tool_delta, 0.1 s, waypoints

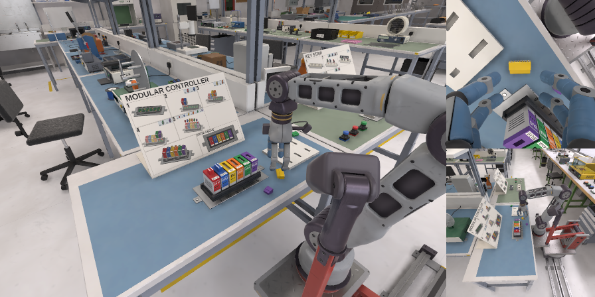R 162 455 606, 0 100 0, -7 0 -100, 54, tips 18 -35 147, 18 35 146, -18 35 146, -18 -35 146. Base. Camera 520, -2 55 83, 100 4 0

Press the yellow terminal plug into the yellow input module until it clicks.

R500500500500500501501t500501500i500500500m500500500r500500500 B500500500
